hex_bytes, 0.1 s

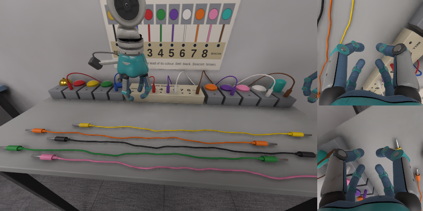R 476 172 289, 9 99 13, -95 12 -27, 34, tips 0 -24 123, 24 0 123, 0 24 123, -24 0 123. L -74 176 322, -6 99 15, -92 -12 38, 34, tips 0 24 123, 24 0 123, 0 -24 123, -24 0 123. Base. Head 0 35. Camera 278, 0 57 82, 100 0 0

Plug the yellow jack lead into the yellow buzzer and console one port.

8368707F387387C776BA58008008008008008008008008008008008008C08D582178888389DB9E800800800800800800800800800800800800800800800800800
